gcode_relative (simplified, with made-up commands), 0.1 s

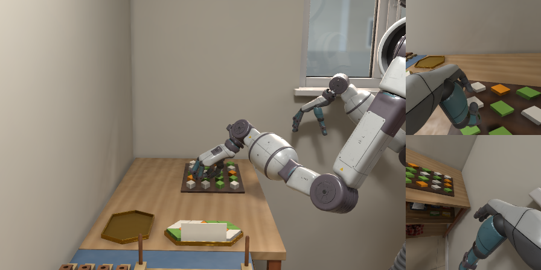R 528 -315 1004, 0 -1 -100, 100 0 0, 119, tips 21 -14 152, 30 130 154, 6 130 155. L 743 232 861, 33 -18 -93, -45 -89 1, 18, tips 24 -32 133, 26 -85 135, 8 -55 93. Base. Camera -196 1636 1384, 55 -81 -20, -83 -56 1

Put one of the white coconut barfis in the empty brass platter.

T2 G91 G1 X-0.2 Y-0.5 Z-4.5
